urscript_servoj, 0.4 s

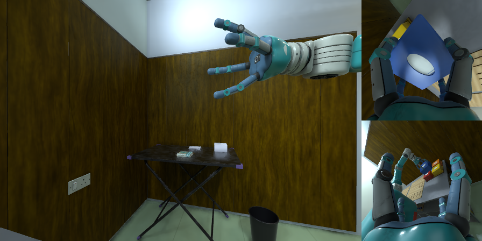R joints 79 71 -63 107 2 35 -84, 452 -79 369, 1 100 0, 1 0 -100, 126, tips 0 -72 123, 73 0 123, 0 72 124, -72 0 123. L joints 95 108 -78 118 -80 95 -70, 358 488 238, 9 18 -98, -16 -97 -19, 110, tips 0 61 125, 63 0 124, 0 -62 124, -64 0 124. Torso joints 381. Base. Head 0 0. Camera 168 0 245, 100 0 0, 0 -100 0
servoj([1.3849, 1.2314, -1.1059, 1.8759, 0.0415, 0.6123, -1.4732]) # right
rq_move(0) # right
set_thumb([0.000, -0.072, 0.123]) # right
set_index([0.073, 0.000, 0.123]) # right
set_middle([0.000, 0.072, 0.124]) # right
set_ring([-0.072, 0.000, 0.123]) # right
servoj([1.6545, 1.8924, -1.3596, 2.0643, -1.3942, 1.6525, -1.2211]) # left
rq_move(32) # left
set_thumb([0.000, 0.061, 0.125]) # left
set_index([0.063, 0.000, 0.124]) # left
set_middle([0.000, -0.062, 0.124]) # left
set_ring([-0.064, 0.000, 0.124]) # left
set_torso([0.381])
set_base([0.000, 0.000, 0.0000])
set_head([0.0011, 0.0016])

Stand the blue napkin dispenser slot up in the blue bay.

servoj([1.3844, 1.2323, -1.1055, 1.8772, 0.0418, 0.6116, -1.4734]) # right
rq_move(1) # right
set_thumb([0.000, -0.072, 0.124]) # right
set_ring([-0.073, 0.000, 0.123]) # right
servoj([1.5563, 2.0375, -1.4052, 2.0051, -1.4844, 1.5268, -1.4660]) # left
rq_move(62) # left
set_thumb([0.000, 0.024, 0.123]) # left
set_index([0.001, -0.003, 0.111]) # left
set_middle([0.000, -0.002, 0.110]) # left
set_ring([-0.001, -0.003, 0.112]) # left
